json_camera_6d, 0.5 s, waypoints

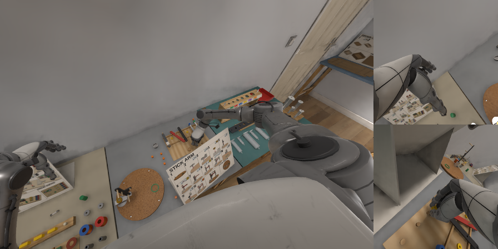R 77 135 909, 0 61 79, -68 58 -45, 5, tips 17 39 134, 26 59 135, 6 61 135, -11 45 62. L -508 144 490, 0 62 79, 40 72 -56, 104, tips 9 10 133, 25 -112 135, 6 -113 135, -11 -113 131. Base. Head -24 52. Camera 851, 0 -61 -79
{"right": {"position": [0.077, 0.135, 0.909], "rotation": [0.732, 0.539, -0.417, -0.682, 0.576, -0.452], "gripper": 0.005, "thumb": [0.017, 0.039, 0.134], "index": [0.026, 0.059, 0.135], "middle": [0.006, 0.061, 0.135], "ring": [-0.011, 0.045, 0.062]}, "left": {"position": [-0.508, 0.144, 0.490], "rotation": [0.914, -0.317, 0.251, 0.405, 0.721, -0.563], "gripper": 0.104, "thumb": [0.009, 0.010, 0.133], "index": [0.025, -0.112, 0.135], "middle": [0.006, -0.113, 0.135], "ring": [-0.011, -0.113, 0.131]}, "base": [0.000, 0.000, 0.000], "head": [-0.420, 0.908]}

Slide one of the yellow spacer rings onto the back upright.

{"right": {"position": [0.071, 0.122, 0.892], "rotation": [0.738, 0.544, -0.400, -0.675, 0.588, -0.446], "gripper": 0.000, "thumb": [0.017, 0.050, 0.131], "index": [0.025, 0.054, 0.134], "middle": [0.006, 0.054, 0.132], "ring": [-0.011, 0.045, 0.061]}, "left": {"position": [-0.505, 0.146, 0.495], "rotation": [0.947, -0.257, 0.192, 0.321, 0.740, -0.591], "gripper": 0.096, "thumb": [0.010, 0.003, 0.134], "index": [0.025, -0.106, 0.136], "middle": [0.007, -0.106, 0.135], "ring": [-0.011, -0.107, 0.131]}, "base": [0.000, 0.000, 0.000], "head": [-0.421, 0.908]}
